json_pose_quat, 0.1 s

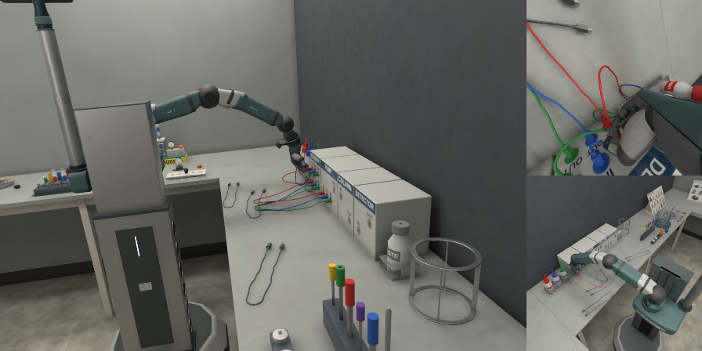R 115 -722 96, -54 -44 -71, 79 0 -61, 0, tips 18 37 106, 19 51 108, 6 44 69. Base. Camera -1425 -339 588, 95 -11 -30, -14 -99 -8
{"arm": {"position": [0.115, -0.722, 0.096], "rotation": [0.068, -0.600, -0.705, 0.373], "gripper": 0.000, "thumb": [0.018, 0.037, 0.106], "index": [0.019, 0.051, 0.108], "middle": [0.006, 0.044, 0.069]}, "base": [0.000, 0.000, 0.000]}

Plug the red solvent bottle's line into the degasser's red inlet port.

{"arm": {"position": [0.114, -0.722, 0.096], "rotation": [0.069, -0.600, -0.705, 0.373], "thumb": [0.018, 0.040, 0.105], "index": [0.020, 0.047, 0.106], "middle": [0.006, 0.044, 0.066]}}
